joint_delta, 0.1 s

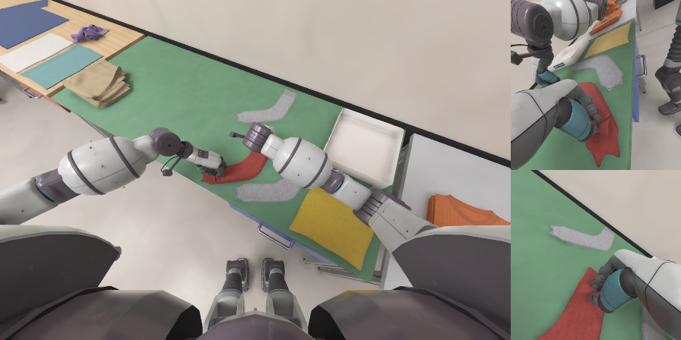R joints 38 25 -57 110 0 -98 81, 584 -38 827, 1 0 -100, 90 -43 0, 0, tips 22 49 152, 30 70 154, 6 69 153. L joints 38 60 -58 116 80 -51 -44, 445 178 826, 0 -1 -100, -11 99 -1, 0, tips 22 -55 150, 30 -69 154, 6 -66 152. Torso joints 554. Base. Head 0 63. Camera 111 0 1514, 45 0 -89, 0 -100 0

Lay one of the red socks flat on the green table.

R501500501496501503499514t499490502i500507501m500508502 L499503501500503501496511t500514504i500494501m500491502 B500500500
